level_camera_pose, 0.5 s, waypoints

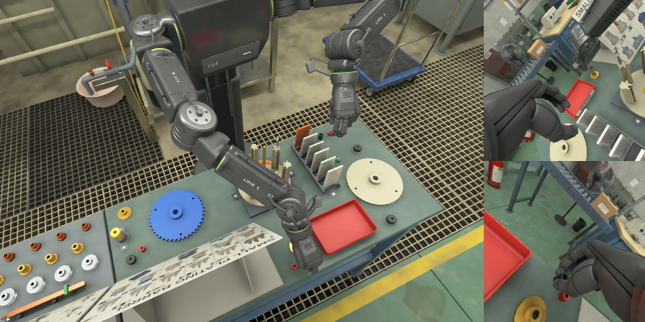R 135 784 209, 0 100 0, 43 0 -90, 7, tips 13 29 104, 19 46 105, 5 50 106, -8 35 48, -18 35 44. L 214 583 502, 0 100 0, -7 0 100, 29, tips 12 -18 105, 19 -60 105, 5 -60 105, -8 -34 55, -18 -32 50. Base. Camera 824, -5 82 57, 100 6 0
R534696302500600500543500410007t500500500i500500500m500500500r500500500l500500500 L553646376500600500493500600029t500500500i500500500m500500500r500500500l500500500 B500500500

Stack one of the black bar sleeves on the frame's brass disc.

R525673322500600500566500425000t499509497i499498499m500493497l500500499 Lm499501500
